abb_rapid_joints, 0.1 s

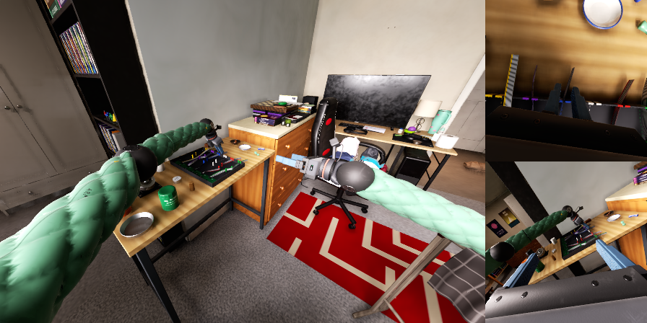R joints 27 71 -23 139 42 -26 -124, 653 -240 1064, 76 64 -7, 60 -74 -29, 110. L joints 90 6 -95 31 -74 64 -30, 1147 18 875, 27 -33 -90, -78 -63 0, 21. Torso joints 552. Camera 154 -16 1338, 87 -10 -48, -12 -99 0
T_ROB_R: MoveAbsJ [27.4,71.2,-23.1,139.4,42.4,-25.7,-124.5], vmax, fine, tool0;
T_ROB_R: g_MoveTo 110.0;
T_ROB_L: MoveAbsJ [89.6,6.2,-94.5,30.7,-73.9,64.5,-29.9], vmax, fine, tool0;
T_ROB_L: g_MoveTo 20.7;
Set_torso [552.1];

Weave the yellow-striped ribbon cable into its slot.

T_ROB_R: MoveAbsJ [27.3,71.3,-23.1,139.4,42.4,-25.6,-124.4], vmax, fine, tool0;
T_ROB_L: MoveAbsJ [91.6,8.7,-96.3,36.0,-76.4,62.9,-26.5], vmax, fine, tool0;
